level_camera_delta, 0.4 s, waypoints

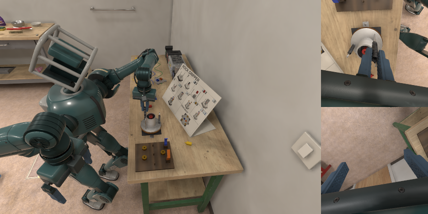R -230 488 237, 0 100 0, 29 0 96, 110. L -65 610 680, 0 100 0, -99 0 16, 12. Base. Camera 820, 2 66 75, 100 -3 0

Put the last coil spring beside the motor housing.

R500500500500500500500 L498515507501500501495 B500500500
